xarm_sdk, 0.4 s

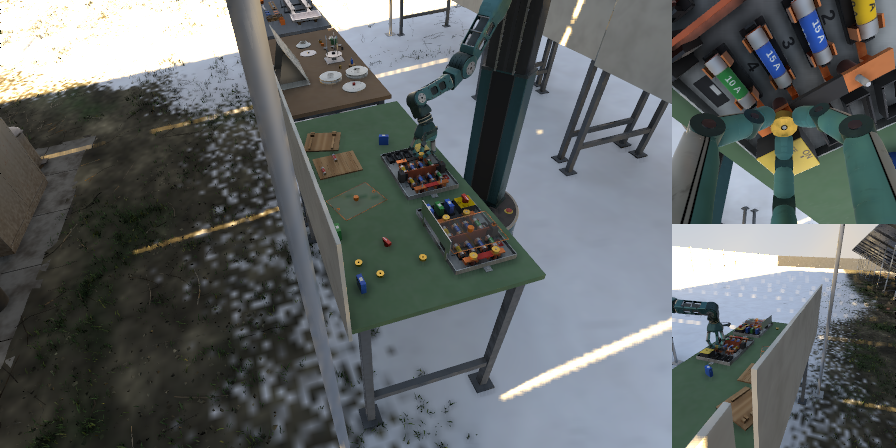R 540 -41 902, -1 -14 -99, -3 -99 14, 20, tips 0 -18 151, 16 9 151, -16 9 152. Base. Camera 1783 745 1890, -48 -54 -69, -68 72 -9
arm.set_servo_cartesian([540.1, -41.2, 902.3, 172.1, 0.5, -1.8])
arm.set_gripper_position(114)
arm.move_thumb(0.0, -18.3, 151.3)
arm.move_index(15.6, 9.0, 151.3)
arm.move_middle(-16.0, 9.2, 151.6)
base.move(0.0, 0.0, 0.0)

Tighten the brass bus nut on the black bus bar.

arm.set_servo_cartesian([539.3, -41.0, 903.2, 171.7, 0.2, -54.8])
arm.set_gripper_position(28)
arm.move_thumb(0.0, -8.0, 146.6)
arm.move_index(4.2, 2.4, 144.5)
arm.move_middle(-3.0, -0.8, 143.6)
